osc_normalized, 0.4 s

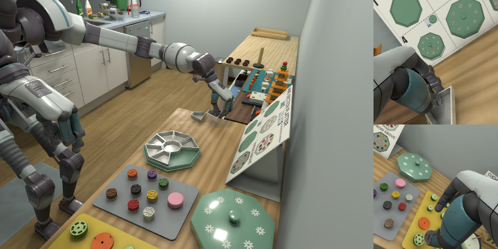R 636 -273 284, 0 0 -100, 100 0 0, 28, tips 21 25 153, 22 91 155, 9 54 93. L 853 412 65, -2 0 -100, -100 0 2, 0, tips 22 -50 152, 33 -67 154, 9 -68 154. Base. Camera 1071 -577 647, -31 78 -55, 92 39 5

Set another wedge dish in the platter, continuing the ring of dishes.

[0.000, 0.000, 0.000, 0.000, 0.000, 0.000, 0.54, 0.000, 0.000, 0.000, 0.000, 0.000, 0.000, 0.000, 0.000, 0.000, -0.022, -0.545, 0.098, 0.011, 0.013, -0.035, 0.99, 0.000, 0.000, 0.000, 0.000, 0.000, 0.000, 0.000, 0.000, 0.000, 0.000, 0.000, 0.000]
